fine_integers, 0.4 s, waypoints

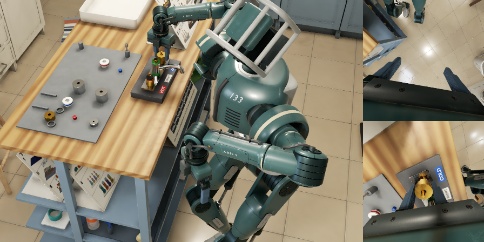R 119 -577 81, -1 -1 -100, -61 79 0, 40. L 343 237 257, 0 0 -100, 0 100 0, 110. Base. Camera 768 1090 1485, -29 -64 -71, -91 41 0
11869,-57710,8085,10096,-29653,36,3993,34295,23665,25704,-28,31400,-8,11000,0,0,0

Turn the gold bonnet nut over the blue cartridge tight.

12013,-57768,8084,9618,-29884,60,4987,34319,23654,25685,-29,31407,-4,11000,-8,-10,1
